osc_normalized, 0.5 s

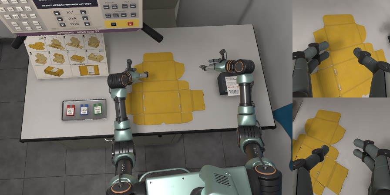R 684 -239 976, 47 47 -75, 37 -87 -32, 49, tips 0 -34 146, 12 33 147, -12 33 147. L 681 119 978, 47 -47 -74, -38 -87 31, 49, tips 0 34 146, 12 -33 146, -12 -33 146. Base. Camera 97 165 2234, 33 -5 -94, -12 -99 1

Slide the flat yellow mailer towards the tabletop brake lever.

[0.002, 0.001, -0.118, 0.000, 0.000, 0.000, 0.21, 0.000, 0.000, 0.000, 0.000, 0.000, 0.000, 0.000, 0.000, 0.000, 0.003, -0.003, -0.111, 0.000, 0.000, 0.000, 0.21, 0.000, 0.000, 0.000, 0.000, 0.000, 0.000, 0.000, 0.000, 0.000, 0.000, 0.000, 0.000]
